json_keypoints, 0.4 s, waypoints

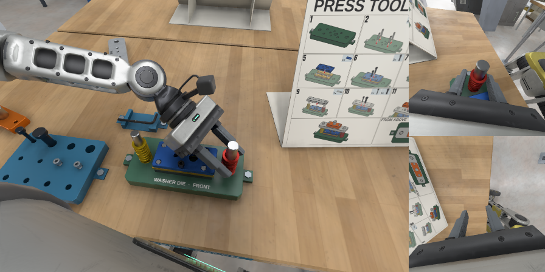R 280 -300 216, 1 0 -100, -91 -42 -1, 41. L 299 41 67, -18 -83 -53, -98 21 0, 44. Base. Head 20 54. Camera 109 25 405, 55 20 -81, 34 -94 0
{"right": {"points": [278.9, -300.2, 336.3, 307.2, -287.6, 216.4, 252.2, -313.2, 216.1]}, "left": {"points": [320.5, 139.8, 130.6, 267.6, 47.5, 66.5, 330.4, 33.9, 66.5]}, "base": [0.0, 0.0, 0.000], "head": [0.351, 0.949]}

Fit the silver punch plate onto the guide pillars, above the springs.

{"right": {"points": [278.7, -300.2, 336.7, 307.1, -287.6, 216.9, 252.1, -313.2, 216.6]}, "left": {"points": [320.2, 140.2, 151.1, 267.6, 47.9, 86.7, 330.3, 34.2, 87.1]}}
